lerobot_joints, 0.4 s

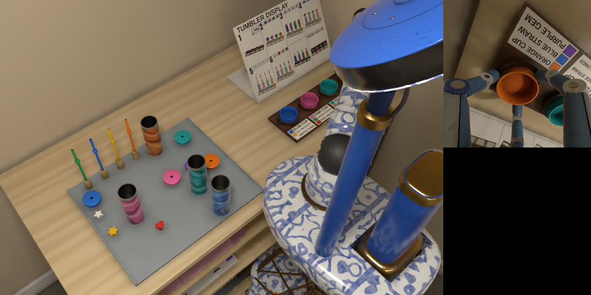R joints 60 66 9 51 -9 63 -146, 405 -524 891, 0 0 -100, -5 100 0, 64, tips 0 -40 147, 34 20 146, -35 21 146. Torso joints 592. Base. Camera -294 674 2084, 48 -38 -79, -64 -77 -2
{"j1.pos": 60.4, "j2.pos": 66.0, "j3.pos": 8.7, "j4.pos": 51.5, "j5.pos": -8.8, "j6.pos": 62.7, "j7.pos": -145.6, "grip.pos": 45, "thumb_x.pos": 0.0, "thumb_y.pos": -39.9, "thumb_z.pos": 146.6, "index_x.pos": 34.2, "index_y.pos": 19.7, "index_z.pos": 146.2, "middle_x.pos": -35.5, "middle_y.pos": 21.0, "middle_z.pos": 146.5, "t1.pos": 592.0, "forward.pos": 0.0, "left.pos": 0.0, "turn_left.pos": 0.0}

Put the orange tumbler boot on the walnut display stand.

{"j1.pos": 60.4, "j2.pos": 65.9, "j3.pos": 8.7, "j4.pos": 51.7, "j5.pos": -8.7, "j6.pos": 62.5, "j7.pos": -145.6, "grip.pos": 53, "thumb_x.pos": 0.0, "thumb_y.pos": -45.5, "thumb_z.pos": 146.6, "index_x.pos": 39.6, "index_y.pos": 23.3, "index_z.pos": 146.2, "middle_x.pos": -39.2, "middle_y.pos": 22.4, "middle_z.pos": 146.5, "t1.pos": 591.9, "forward.pos": 0.1, "left.pos": 0.0, "turn_left.pos": 0.0}
